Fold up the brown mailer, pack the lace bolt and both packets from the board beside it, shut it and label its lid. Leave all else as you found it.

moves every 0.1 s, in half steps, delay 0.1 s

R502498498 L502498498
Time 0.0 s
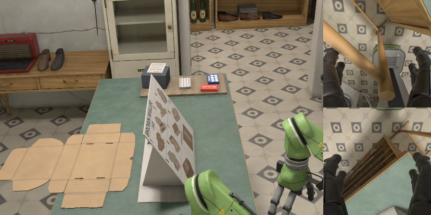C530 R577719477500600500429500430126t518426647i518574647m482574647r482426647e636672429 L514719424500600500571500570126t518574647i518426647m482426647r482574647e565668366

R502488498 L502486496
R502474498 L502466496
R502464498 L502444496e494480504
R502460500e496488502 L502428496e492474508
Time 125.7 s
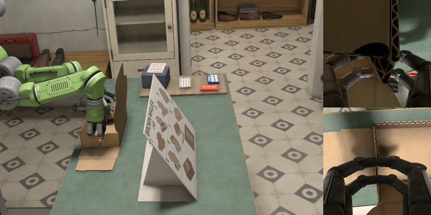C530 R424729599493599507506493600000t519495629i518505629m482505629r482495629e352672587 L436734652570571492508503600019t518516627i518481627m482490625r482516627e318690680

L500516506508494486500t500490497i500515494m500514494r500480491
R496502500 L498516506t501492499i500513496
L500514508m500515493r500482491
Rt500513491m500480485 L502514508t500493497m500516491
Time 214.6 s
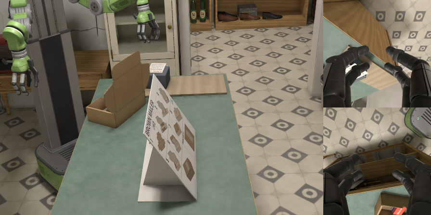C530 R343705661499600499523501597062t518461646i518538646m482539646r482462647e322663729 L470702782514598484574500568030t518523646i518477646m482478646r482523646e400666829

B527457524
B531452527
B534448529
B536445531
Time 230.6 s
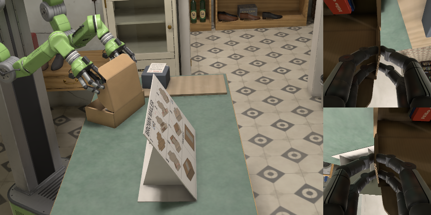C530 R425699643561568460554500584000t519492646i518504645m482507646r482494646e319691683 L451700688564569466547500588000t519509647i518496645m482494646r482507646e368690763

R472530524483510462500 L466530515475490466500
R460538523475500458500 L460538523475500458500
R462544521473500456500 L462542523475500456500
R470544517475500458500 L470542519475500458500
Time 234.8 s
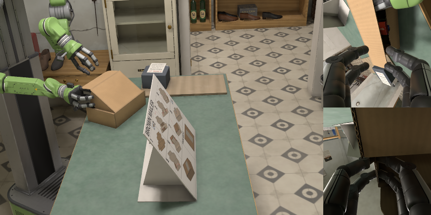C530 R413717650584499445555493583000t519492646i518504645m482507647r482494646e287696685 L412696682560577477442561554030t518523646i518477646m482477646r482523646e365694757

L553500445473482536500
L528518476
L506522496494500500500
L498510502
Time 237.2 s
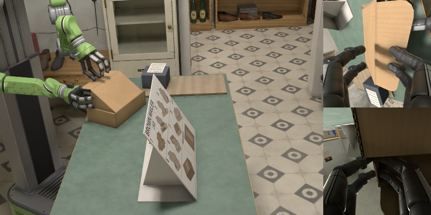C530 R410717652583500445555493583005t519487646i518508645m482511646r482490646e283695682 L420699675549582471429557541042t518529646i518471646m482471646r482529646e369693752

R426488475526518508500t500501500
R441492453538522515500i500502501m500502500r500498501
R469500457544516519500i500503501
R491504464546510521500i500503501m500501500
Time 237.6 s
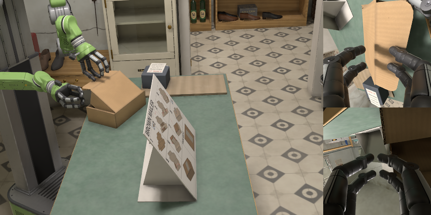C530 R397717647576519438565481574005t519488646i518509646m482512647r482489646e273690685 L420699675549582471429557541042t518529646i518471646m482471646r482529646e369693752

R503504470546504523500t500500501i500503501r500499500
R511504472548502523500r500499500
R516508474548500525500e573518533
R520508478548500525500e590526512
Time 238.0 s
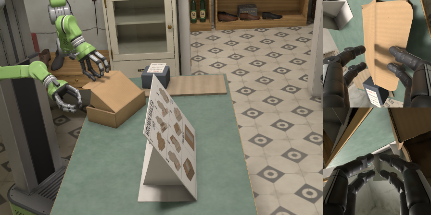C530 R397719640568552448572468562008t519488647i518512647m482512647r482488647e283691694 L420699675549582471429557541042t518529646i518471646m482471646r482529646e369693752

R522506482548500525500
R522506484546494521500
R522504488544488513500
R522502492538478499500
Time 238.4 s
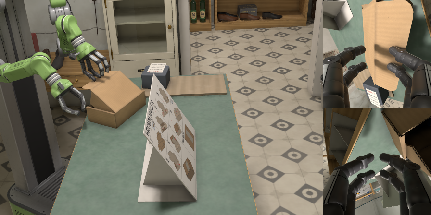C530 R402721636559576472576460552009t519488647i518512647m482512647r482488647e303695691 L420699675549582471429557541042t518529646i518471646m482471646r482529646e369693751

R522500498532468485500 Lt500501501
R522498504530462477500
R524494508530460475500
R528492509528460476500
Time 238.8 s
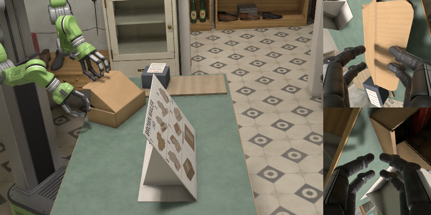C530 R407721636570572506557440557009t519488647i518512647m482512647r482488647e312695685 L420699675549582471429557541042t518529647i518471646m482471646r482529646e369693752

R530492511528462476500
R524502516522472482500
R516516522510488490500
R508530522
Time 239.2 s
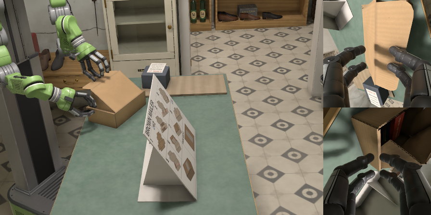C530 R413721639575557534533424556009t519488647i518512647m482512647r482488647e318696678 L420699675549582471429557542042t518529647i518471646m482471646r482529646e369693752

R502538510500500500500
R498532502
Lt500500499
Ri500491499
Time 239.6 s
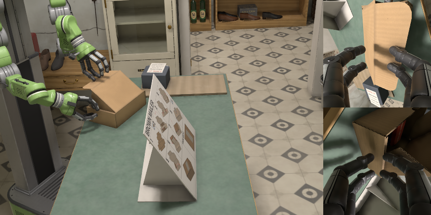C530 R413726641576556534531423555017t519488647i518521648m482512647r482488647e318696678 L419699675549582471429557541042t518529647i518471646m482471646r482529646e369693752

Ri500488498
Ri500486497
Ri500485497
Ri500483496
Ri500482496 L504500502
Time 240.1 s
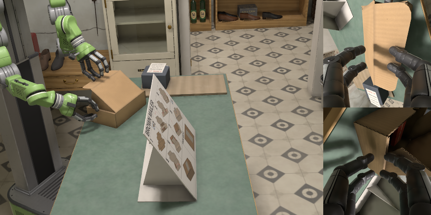C530 R414726641576555535531423555017t519488647i518520648m482512647r482488647e318696678 L419699675549582471429557541042t518529646i518471646m482471646r482529646e369693751

R500516506i500481495
R500516506i500480495 Lt500500501
Ri500479494 L502500502
Ri500478494
Ri500477493
Ri500476492 L502504500498500496500t500501500
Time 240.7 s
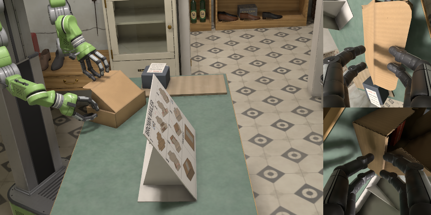C530 R414726641576555535531422555015t519488647i518519648m482512647r482488647e318696678 L420699675549582471429557541041t518528647i518471646m482471646r482529646e369693752

Ri500475492 L502510500496500492500
Ri500475491 L502516500496500490500
Ri500474491 L502520500494500490500
Ri500473490 L502522500492500488500
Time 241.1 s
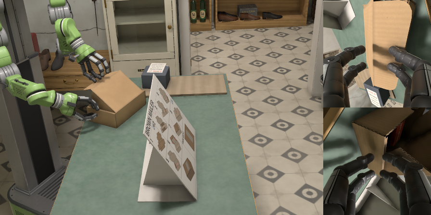C530 R414725641576555535531422555014t519488647i518517648m482512647r482488647e318696678 L420701675555578468433563539041t518528647i518471646m482471646r482529646e367695756

L504524500494500488500
Ri500472489 L504528500494500488500t500502500
L506530498492500488500
Ri500472488 L508532496494500488500
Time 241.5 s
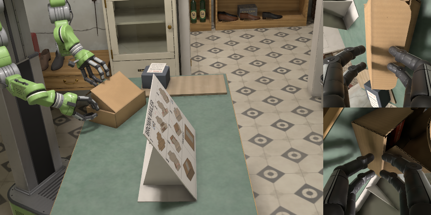C530 R414725641576555535531422555013t519488647i518516648m482512647r482488647e318696678 L420706675561571464439571535042t518529646i518471646m482471646r482528646e365697763

Ri500471488 L510530496496500490500r500501501
Ri500471487 L512526494496500490500
L514522492496500492500t500499500
Ri500470486 L518516490
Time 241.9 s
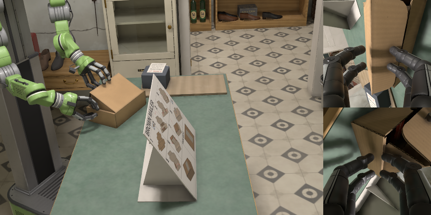C530 R414725641576555535531422555012t519488647i518516648m482512647r482488647e318696678 L422711674566565463444576533043t518530646i518471646m482471646r482528646e364698767

L520512490498500498500r500502502
Ri500470486 L514512494496502494500
Ri500469485 L506516496494502492500
L500518500494500490500
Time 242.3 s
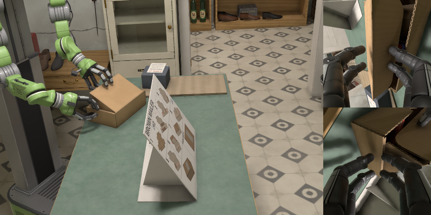C530 R414725641576555535531422555012t519488647i518515648m482512647r482488647e318696678 L424714673568562461446578532042t518529646i518471646m482471646r482531647e363699768

Ri500468484 L498518502494500488500r500498500
L498518500494500490500
Ri500468484 L498518500
L502512498506500512500m500501500r500498499
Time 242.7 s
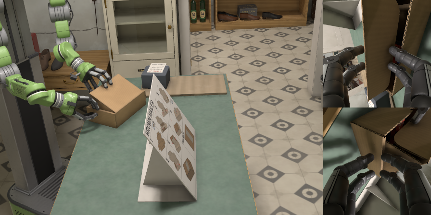C530 R414725641576555535531422555011t519488647i518515647m482512647r482488647e318696678 L423717674571556459451583529043t518529646i518469646m482470646r482530647e362699772

Ri500467483 L506508496517500528500i500502500m500502500
L508506494521500538500
L506508494523500542500t500499500r500496499
L504508496525500542500t500494499i500507499m500507499r500492499
